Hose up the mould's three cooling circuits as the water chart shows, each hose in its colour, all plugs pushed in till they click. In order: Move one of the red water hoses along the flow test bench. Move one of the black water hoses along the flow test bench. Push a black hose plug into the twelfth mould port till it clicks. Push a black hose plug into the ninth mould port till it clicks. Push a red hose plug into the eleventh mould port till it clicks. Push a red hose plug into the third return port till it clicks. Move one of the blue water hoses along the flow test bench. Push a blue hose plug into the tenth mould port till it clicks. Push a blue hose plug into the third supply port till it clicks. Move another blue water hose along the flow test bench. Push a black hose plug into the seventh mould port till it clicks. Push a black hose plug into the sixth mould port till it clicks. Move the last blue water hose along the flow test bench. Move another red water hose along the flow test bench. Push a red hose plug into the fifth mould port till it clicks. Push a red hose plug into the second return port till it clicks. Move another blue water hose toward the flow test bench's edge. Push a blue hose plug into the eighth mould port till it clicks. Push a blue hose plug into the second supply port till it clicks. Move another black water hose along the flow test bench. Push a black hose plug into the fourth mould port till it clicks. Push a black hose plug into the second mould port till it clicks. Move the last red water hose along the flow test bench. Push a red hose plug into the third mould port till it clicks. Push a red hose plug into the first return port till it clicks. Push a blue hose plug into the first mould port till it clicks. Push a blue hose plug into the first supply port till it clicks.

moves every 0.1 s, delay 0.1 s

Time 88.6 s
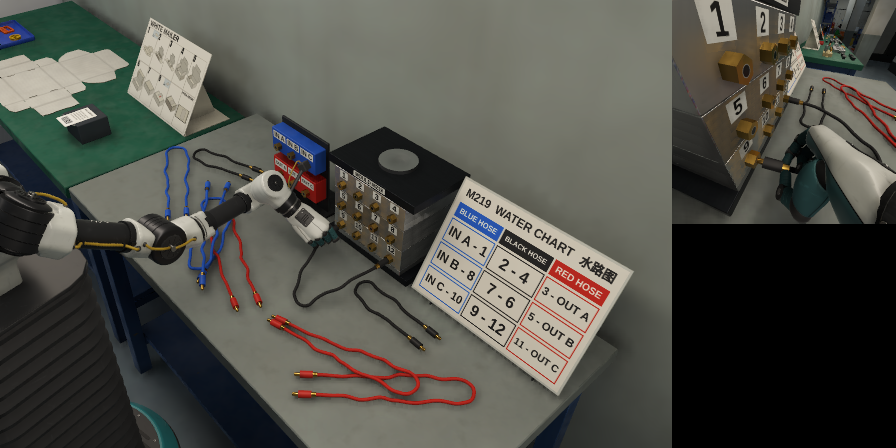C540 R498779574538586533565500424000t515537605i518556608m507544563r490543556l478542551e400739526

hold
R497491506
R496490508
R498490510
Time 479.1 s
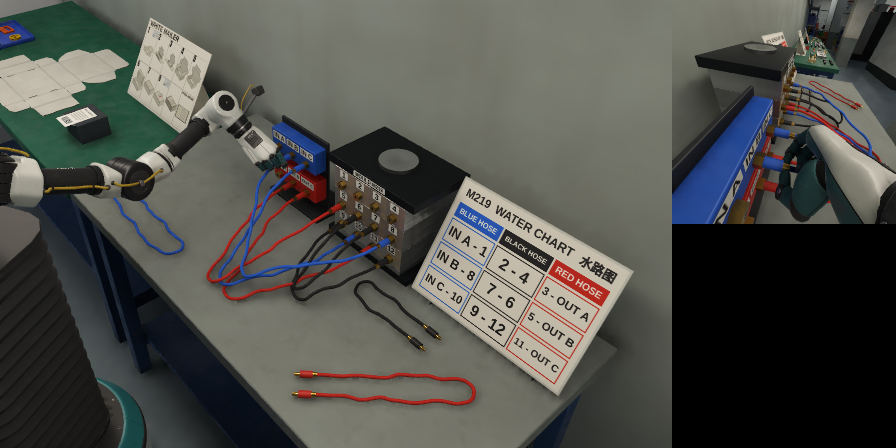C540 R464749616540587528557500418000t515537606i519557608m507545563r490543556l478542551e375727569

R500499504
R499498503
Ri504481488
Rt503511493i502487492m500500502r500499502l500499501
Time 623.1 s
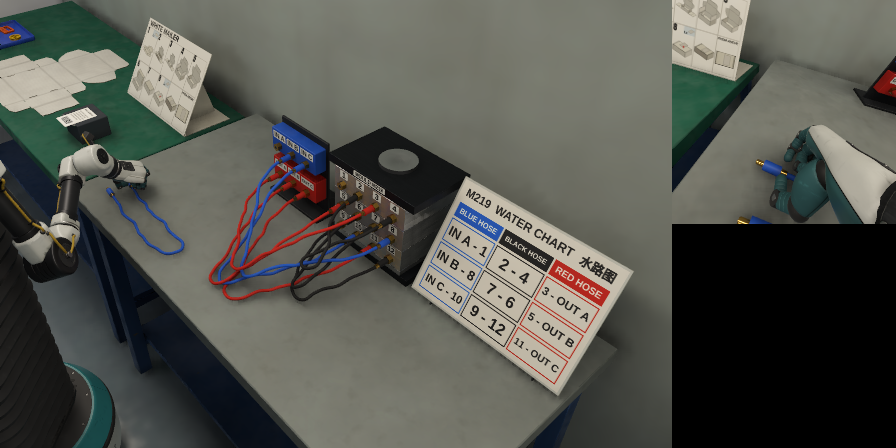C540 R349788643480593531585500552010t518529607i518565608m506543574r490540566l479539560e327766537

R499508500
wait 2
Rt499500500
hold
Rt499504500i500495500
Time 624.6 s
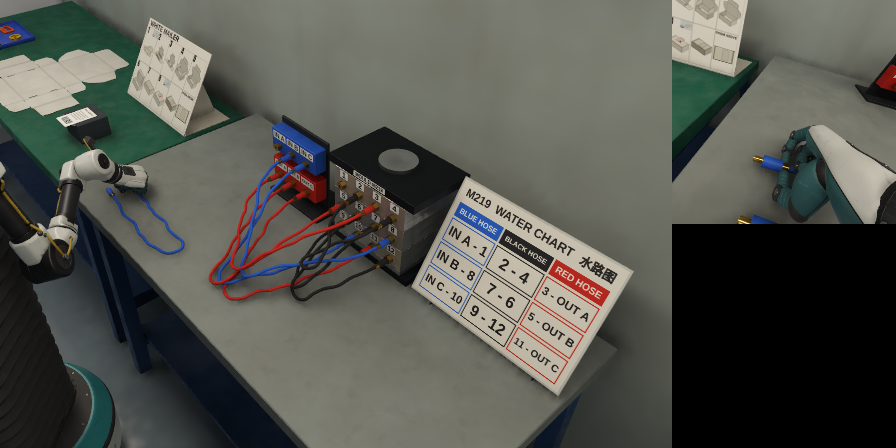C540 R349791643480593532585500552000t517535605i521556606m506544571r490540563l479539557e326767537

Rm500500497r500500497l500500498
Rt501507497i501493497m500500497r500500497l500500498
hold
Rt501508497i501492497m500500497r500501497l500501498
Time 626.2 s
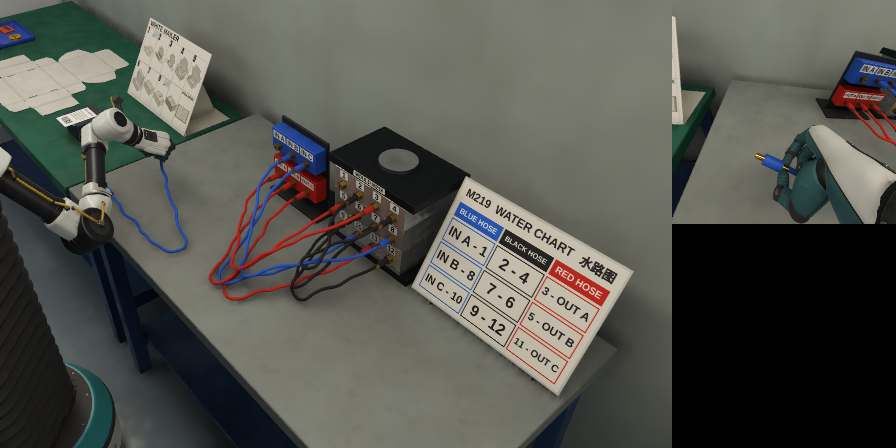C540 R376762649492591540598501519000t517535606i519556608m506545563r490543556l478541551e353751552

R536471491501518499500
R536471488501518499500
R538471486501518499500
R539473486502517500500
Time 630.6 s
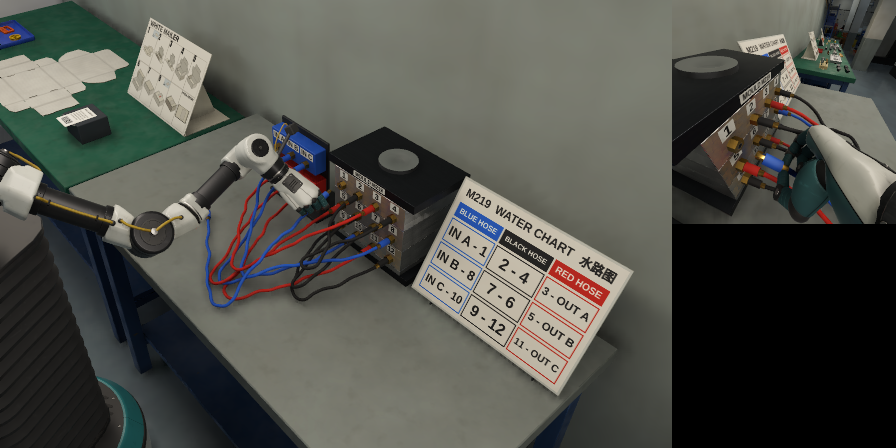C540 R492750571538586534566500425000t517536606i519555608m506546562r490544556l478542551e395732526

R502500502t502513493i502488493l500501499
Rt501509496i501492496r500500499
Ri501492496
hold
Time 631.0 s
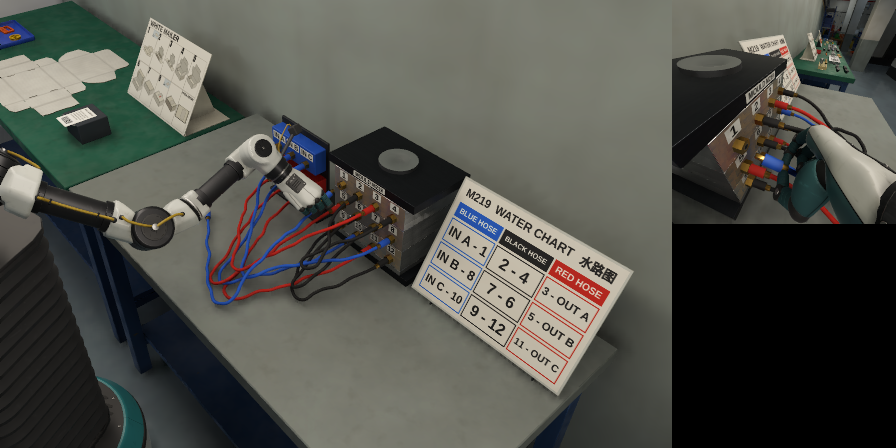C540 R493750572539586533566500425000t517535606i518556608m506546562r490544555l478542550e395732528

Ri502491495l500499501
hold
hold
hold
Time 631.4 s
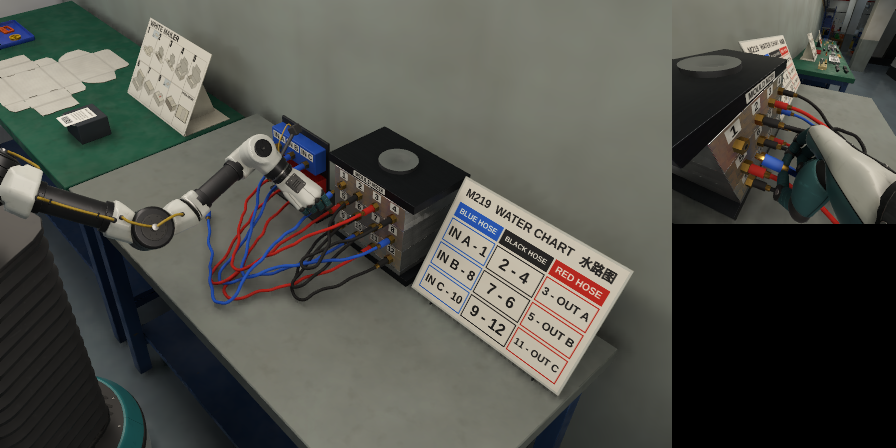C540 R493750572539586533566499425000t517535607i519556608m506546562r490544555l478542551e395732528

hold
R498497498
hold
hold
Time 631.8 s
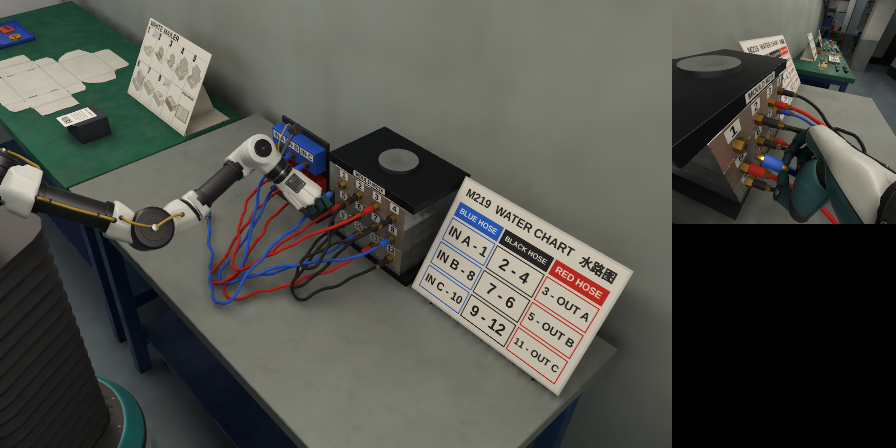C540 R493750571539586533566499425000t517535607i519556608m506546562r490544555l478542551e395732527

hold
R503497499
R507495500
R506495502
R504496503
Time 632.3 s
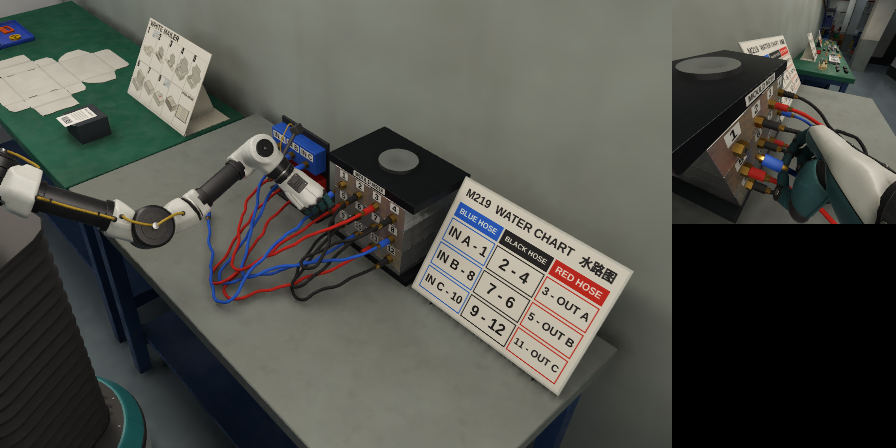C540 R495750571539586533566500424000t517535607i519556608m506546562r490544555l478542551e395731530

R501497502
hold
hold
hold
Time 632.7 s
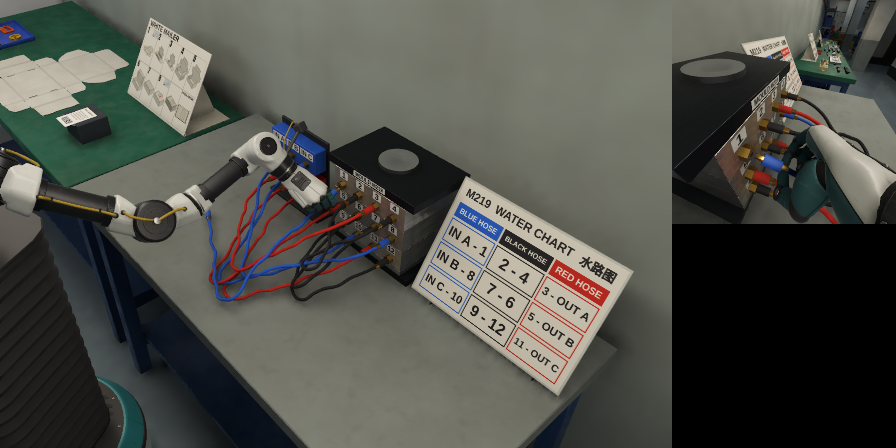C540 R496749572539586533566500425000t517535607i519556608m506546562r490544555l478542551e395730532

hold
R499497501
R500497502
R501497503
R501497502
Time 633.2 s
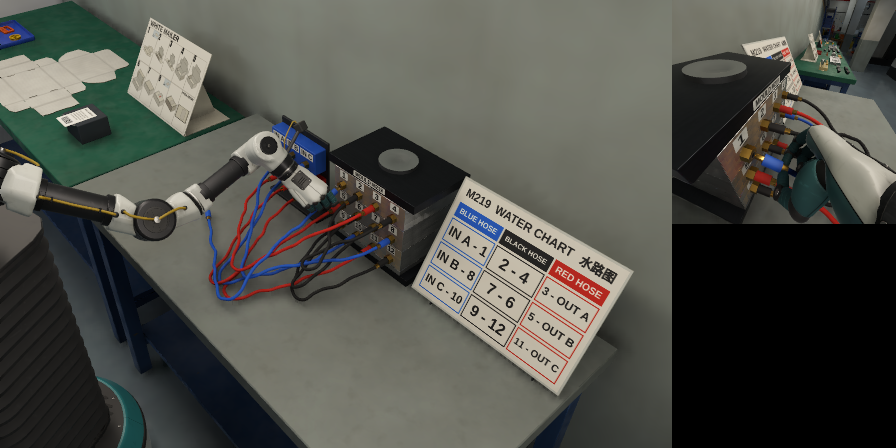C540 R497749573539586533566499425000t517535607i519556608m506546562r490544555l478542551e395730533

R501497503
R501497503
R501496502t502510495r500500501
Rt503512493i502489493
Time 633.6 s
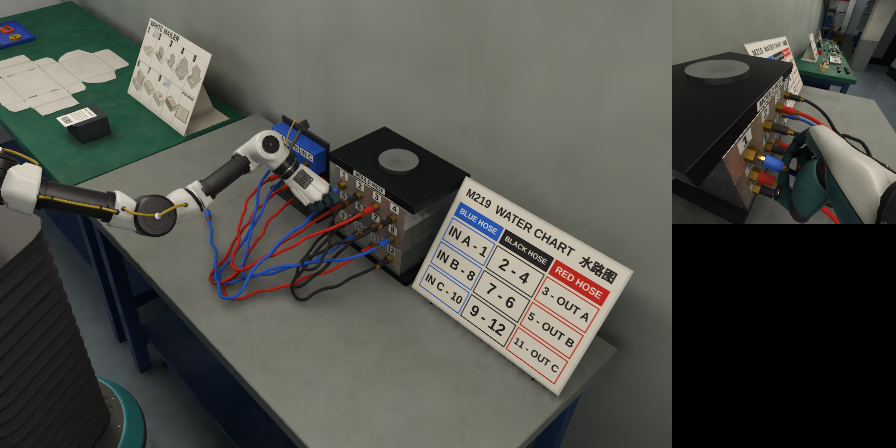C540 R498749574539586533565500424000t516535606i519556608m506546562r490543555l478542551e395729535

R499493502t503514492i502487492
R498490502t503516491i503486491
R498487502t504517490i504484490
R499487503t504519489i504483488
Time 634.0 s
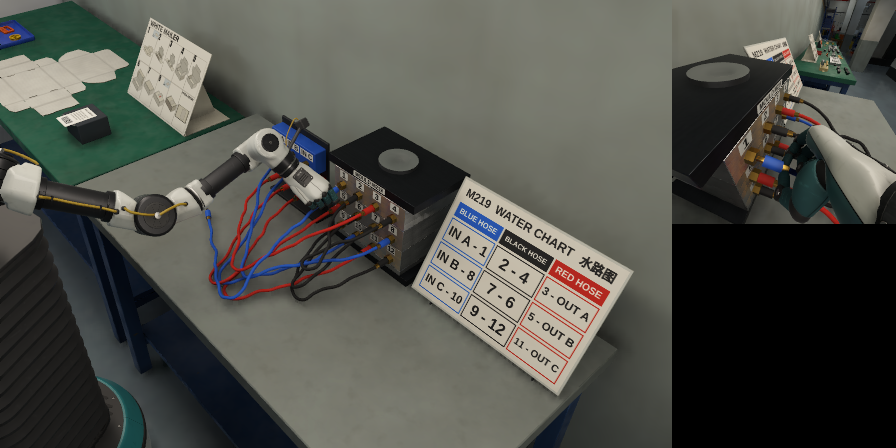C540 R497747574539586533565499424000t516536606i519556608m506546562r490543556l478541551e395728535

R499489503
hold
Ri504482488
hold
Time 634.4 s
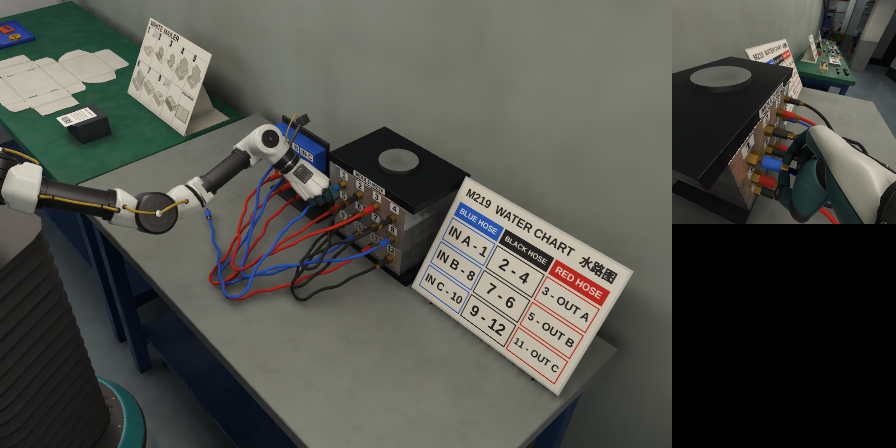C540 R498746574539586533565500424000t516536606i519556608m506546562r490543556l478541551e396728536

hold
R498494502
R498494504
R499494506
R501494508
R503494510
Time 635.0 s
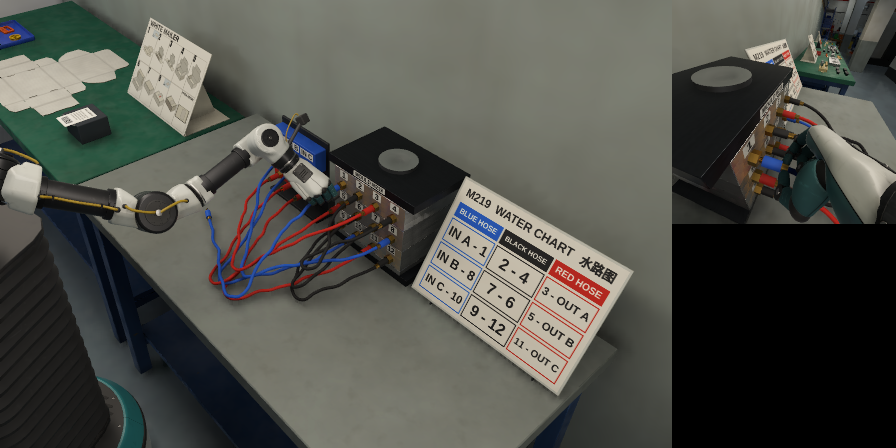C540 R497745575538586532565499424000t516536606i518556609m506546562r490543556l478541551e395727538

R504494511
R504494513
R503495512501499499500
R503494512
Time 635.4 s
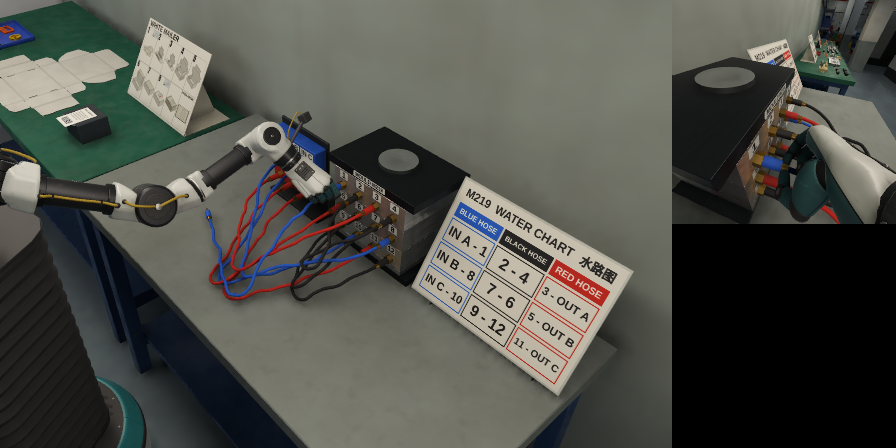C540 R498745576538587532565500424000t515537606i518557609m506546562r490543556l478541551e395725542

R503494511
R502495506
R500495503
R500495502
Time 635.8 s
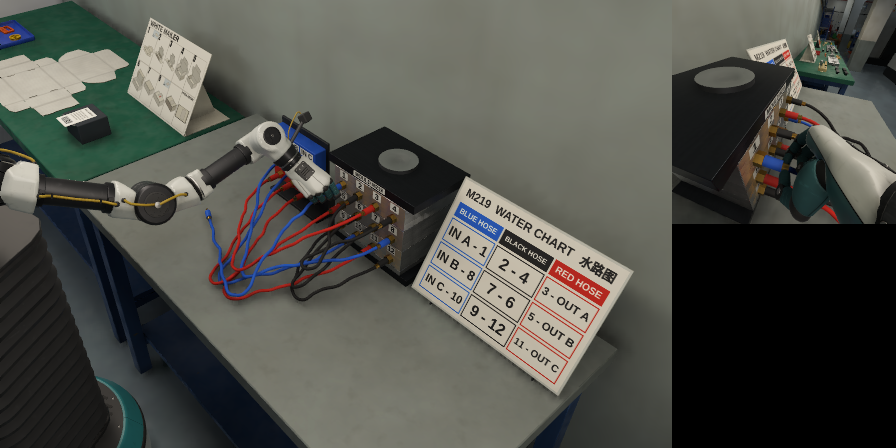C540 R498745576539586533565500424000t516537606i518557609m506546562r490543556l478541551e395726541

hold
hold
R499496502m500499501
R498497500t504512493i503487491m500499503r500499502l501500501
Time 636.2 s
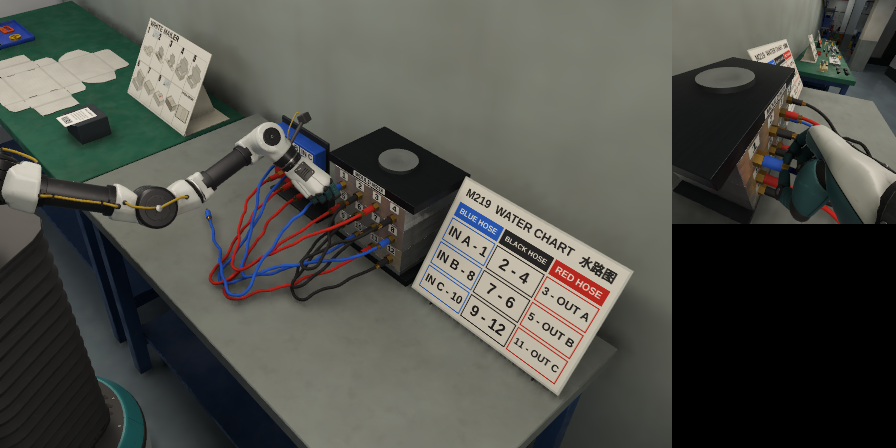C540 R498745576539586533565500424000t516537606i518557609m506546562r490543556l478541551e395726540

Rt502502497i501498496m500498507r500499503l501500503
R497494499t501494501i499507499m500500508r500498508l501498507
R494481499t501492502i499508499m500500508r500498507l500498504
R491470500500499500500t500492503i499507500m500500505l500499502
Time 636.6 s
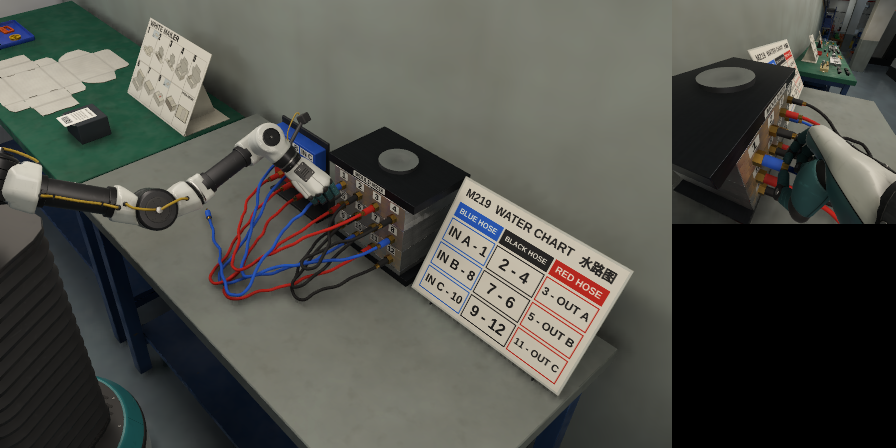C540 R498744576539586533566500424004t517534606i518561607m506544570r490541562l478540556e396726538

R486472513500496500500t500497500i499503501m500500503r500500502l500500502
R479481527499491501500r500500502
R466491530499487502500i500499500m500500501
R455496525499485501500l501500501
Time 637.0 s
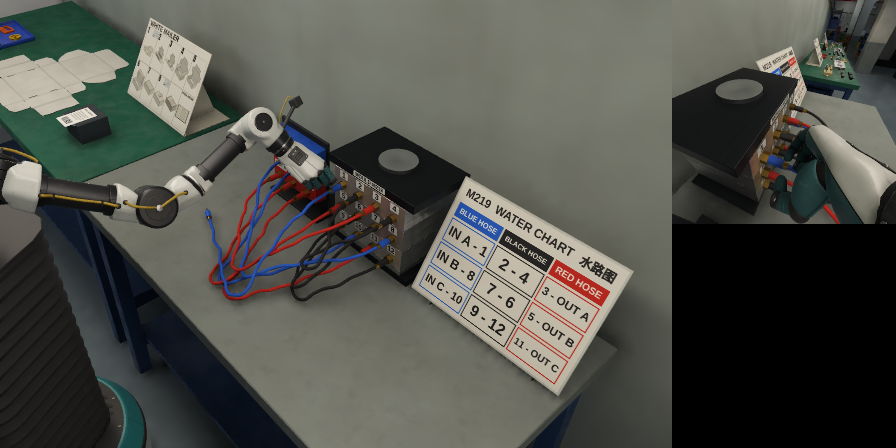C540 R491735584535586536572500430011t517529607i517566608m506544574r490541566l478540559e395727540

R450498519498484501500
R448498517498483502500
R448498516498482502500
R447499516498481502500
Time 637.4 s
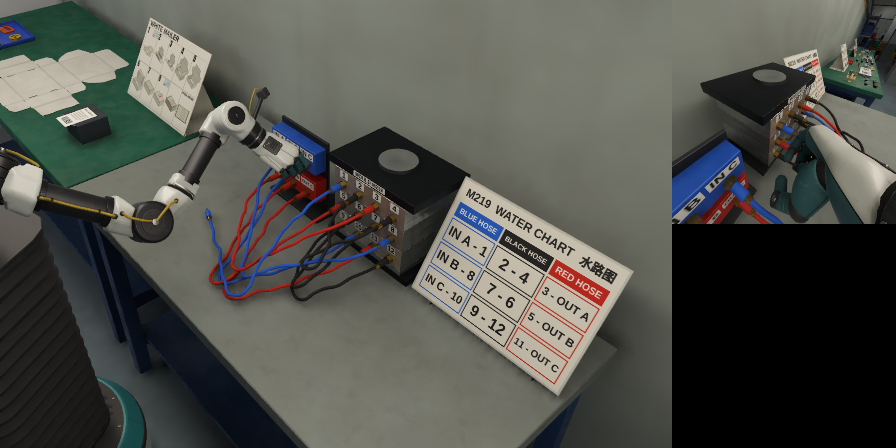C540 R470735592525588541586499449011t517529607i517565608m506544574r490541566l479539559e391736532

R449501514498481502500
R451503513498481502500
R451506512497480501500
R450510511497480501500
